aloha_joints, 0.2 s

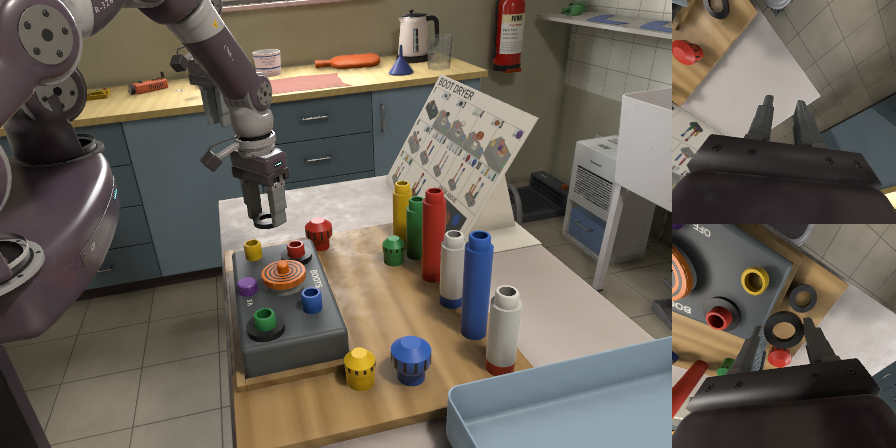R joints -48 51 7 84 0 37 10, 375 165 128, 1 1 -100, -62 79 0, 53. L joints 39 9 22 111 0 39 1, 318 399 252, 0 0 -100, -64 77 0, 30. Torso joints 807. Base. Camera 333 -693 538, 17 87 -46, 97 -23 -7
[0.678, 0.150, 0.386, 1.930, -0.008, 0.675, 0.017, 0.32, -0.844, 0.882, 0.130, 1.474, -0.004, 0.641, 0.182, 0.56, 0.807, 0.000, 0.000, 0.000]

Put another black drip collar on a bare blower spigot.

[0.678, 0.150, 0.386, 1.930, -0.009, 0.674, 0.018, 0.32, -0.830, 0.739, 0.178, 1.642, -0.004, 0.578, 0.177, 0.50, 0.807, 0.000, 0.000, 0.000]
